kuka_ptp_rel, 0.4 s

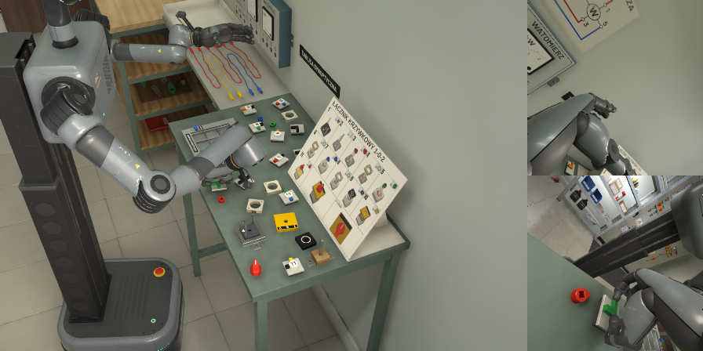R joints 44 35 -56 90 102 -95 -129, 421 -43 19, -7 39 -92, -100 3 9, 12, tips 17 26 107, 26 65 109, 6 44 71, -13 40 63. L joints -27 47 4 133 0 1 138, 498 269 361, 52 -84 13, -85 -53 -5, 96, tips 17 13 122, 29 -106 123, 6 -107 125, -18 -107 121. Torso joints 767. Camera 538 -1415 1292, 2 74 -67, 100 -4 -1

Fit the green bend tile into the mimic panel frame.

R: PTP_REL {A1 0.07, A2 0.13, A3 0.13, A4 0.27, A5 0.14, A6 -0.11, A7 0.23}
R: GRIP(0.0)
R: SET_index({index_x 0.0, index_y -0.9, index_z 0.1})
R: SET_middle({middle_x 0.0, middle_y 0.1, middle_z -3.4})
R: SET_ring({ring_x -0.1, ring_y 1.0, ring_z -3.4})
